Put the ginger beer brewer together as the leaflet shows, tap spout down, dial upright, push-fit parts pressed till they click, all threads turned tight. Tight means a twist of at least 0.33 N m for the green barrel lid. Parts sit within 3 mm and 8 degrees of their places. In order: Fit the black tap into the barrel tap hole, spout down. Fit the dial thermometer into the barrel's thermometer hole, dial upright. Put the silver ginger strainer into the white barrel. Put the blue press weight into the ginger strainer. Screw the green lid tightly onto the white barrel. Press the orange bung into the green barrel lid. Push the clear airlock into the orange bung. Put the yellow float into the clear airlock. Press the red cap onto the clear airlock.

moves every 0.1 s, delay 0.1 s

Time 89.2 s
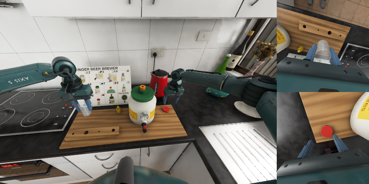C538 R556615367500600500401500489069e598543307 L438584329500600499401500489041e384532277

L543472518
L543472517501500500500
L543472517e539481523
L543471518
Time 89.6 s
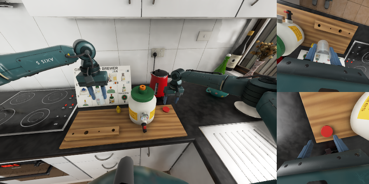C538 R556615367500600500401500489069e598543307 L456571337500600499401500489041e399526290

L543472518
L543473518
L543472517
L544471517
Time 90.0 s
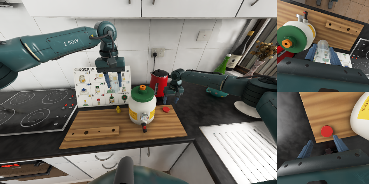C538 R556615367500600500401500489069e598543307 L475559344500600499401500489041e418519298

L544476518
L546484518
L543493517
L536503513
